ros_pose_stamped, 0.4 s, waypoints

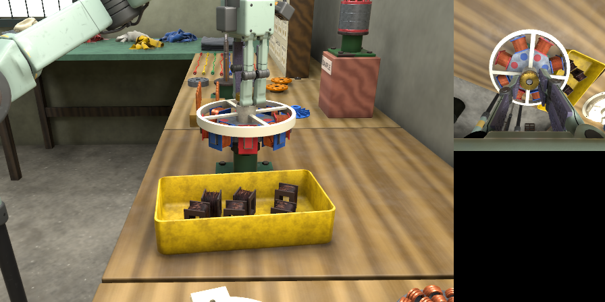R 657 122 165, 0 0 -100, 57 -82 0, 34. Base. Camera 708 -534 328, -12 92 -38, 99 12 -1
pose: {position: {x: 0.6575, y: 0.1221, z: 0.1646}, orientation: {x: 0.954, y: 0.298, z: -0.001, w: 0.000}}
gripper: {position: 0.0341}
base: {forward: 0.0000, left: 0.0000, turn_left: 0.000}

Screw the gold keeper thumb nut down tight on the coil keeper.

pose: {position: {x: 0.6587, y: 0.1217, z: 0.1645}, orientation: {x: 0.989, y: -0.148, z: -0.001, w: 0.001}}
gripper: {position: 0.0251}
base: {forward: 0.0001, left: 0.0000, turn_left: 0.000}
